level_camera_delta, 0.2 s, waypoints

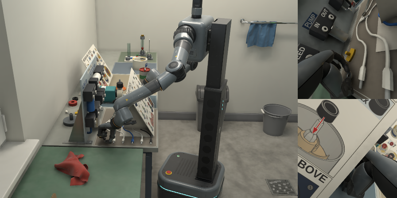R -65 942 2048, -3 100 -1, -100 -3 0, 1, tips 17 32 107, 25 56 109, 6 44 66, -13 41 59. L -226 939 1523, -27 95 -16, 71 8 -70, 7, tips 17 -29 108, 25 -60 110, 6 -44 65, -13 -42 58. Base. Camera 949, 1 41 91, 100 -1 0

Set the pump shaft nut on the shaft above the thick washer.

R500482500500500500499t501504499i500496498m500500499r500500500 L505489497500500500493t501497498i500505498m500500500r500501501 B500500500
